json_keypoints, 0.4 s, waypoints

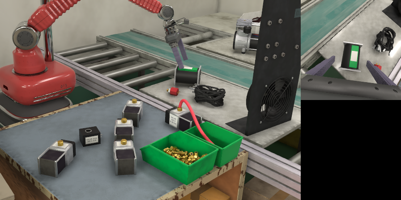R 497 621 129, 31 23 -92, 56 -83 -1, 128. Camera 1886 -933 838, -66 63 -41, 68 73 3
{"arm": {"points": [459.7, 593.7, 239.6, 455.4, 681.9, 129.7, 538.8, 559.6, 128.0]}}

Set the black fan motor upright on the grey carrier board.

{"arm": {"points": [445.0, 583.9, 284.8, 440.3, 671.6, 174.5, 523.6, 549.3, 173.0]}}
